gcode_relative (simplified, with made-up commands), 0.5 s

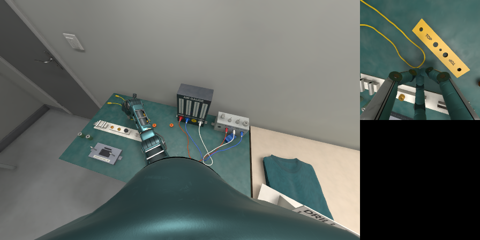R 625 294 857, 18 17 -97, -67 -70 -25, 0, tips 0 -7 152, 7 4 153, -7 4 153. Base. Camera 101 -5 1552, 55 -4 -83, -7 -100 0

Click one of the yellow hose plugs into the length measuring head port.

G91 G1 X0.2 Y2.7 Z-1.6 A0.4 B0.4 C0.1 S0.0
